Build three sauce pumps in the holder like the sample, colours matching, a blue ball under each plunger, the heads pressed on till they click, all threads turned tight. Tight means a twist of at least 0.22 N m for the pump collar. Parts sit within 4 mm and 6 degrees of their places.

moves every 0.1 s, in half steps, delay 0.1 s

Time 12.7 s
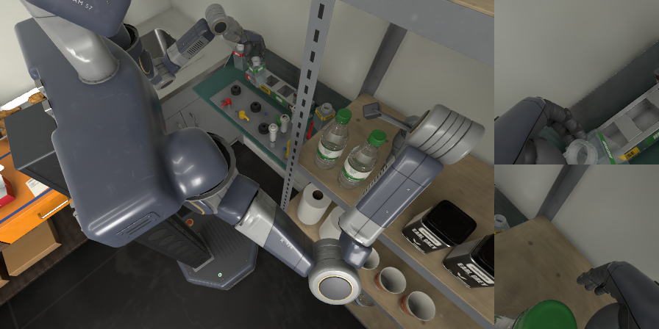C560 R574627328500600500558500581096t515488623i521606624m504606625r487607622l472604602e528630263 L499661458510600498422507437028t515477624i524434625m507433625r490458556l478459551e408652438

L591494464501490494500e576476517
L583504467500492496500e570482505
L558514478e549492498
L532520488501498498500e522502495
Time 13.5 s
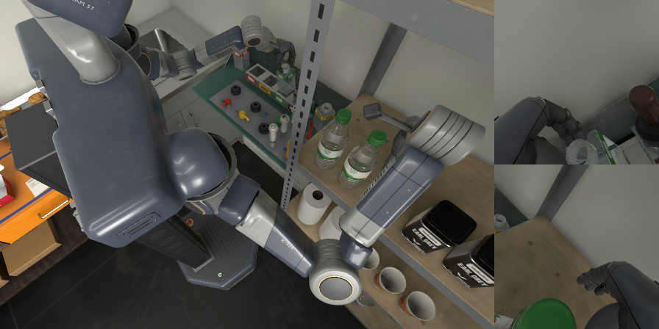C560 R574627328500600500558500581096t515488623i521606624m504606625r487607622l472604602e528630263 L522664449513599499428509432028t515477624i524434625m507433625r490457556l478458551e424649440

hold
hold
hold
L497498503
hold
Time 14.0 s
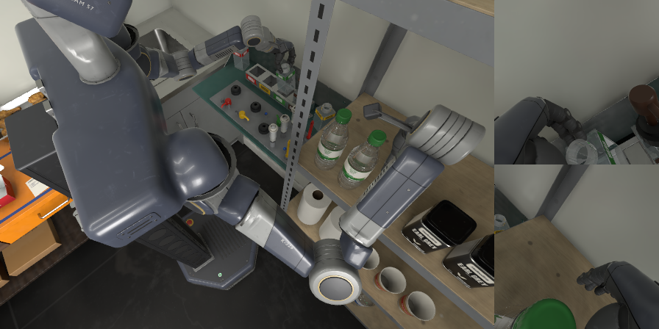C560 R575627328500600500558500581096t515488623i521606624m504606625r487607622l472604602e528630263 L522664450513599499428509432028t515477624i524434625m507433625r490457556l478458551e424649440

L496498500
hold
hold
L498502499499500497500
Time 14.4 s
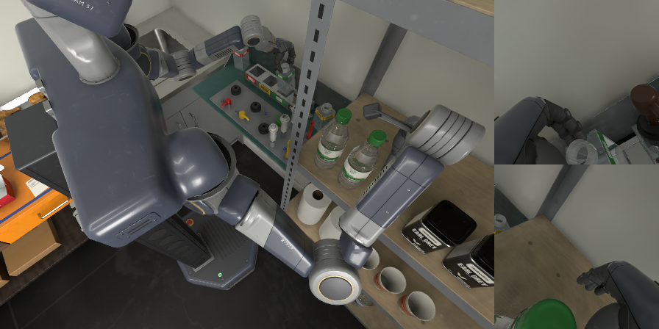C560 R575627328500600500558500581096t515488623i521606624m504606625r487607622l472604602e528630263 L521664450513599499428509432028t515477624i524434625m507433625r490457556l478458551e424649440

L496506498497498497500
L495508498497496497500
L496508498
L496508498
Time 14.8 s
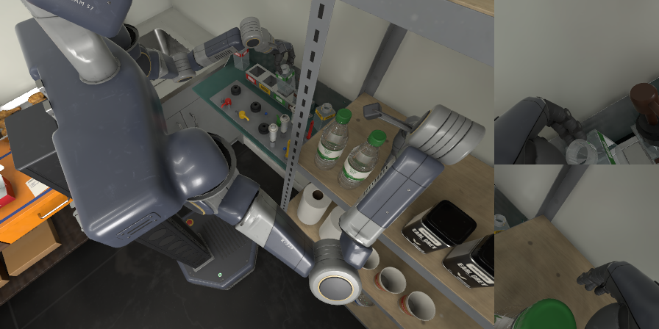C560 R575627328500600500558500581096t515488623i521606624m504606625r487607622l472604602e528630263 L521665449515599498429510430028t515477624i524434625m507433625r490457556l478458551e423651438

L491504500
L489500500
L489498500
L492500499499500502500
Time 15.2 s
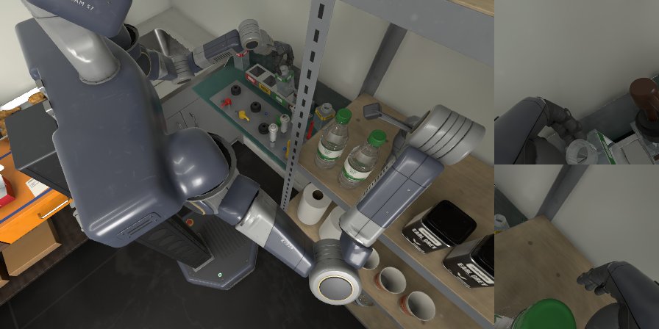C560 R575627328500600500558500581096t515488623i521606624m504606625r487607622l472604602e528630263 L520666449515599498429510430028t515477624i524434625m507433625r490457556l478458551e421652438

L498504499500500504500
L503508499500500504500
L504510500500500504500
L504508500499500506500
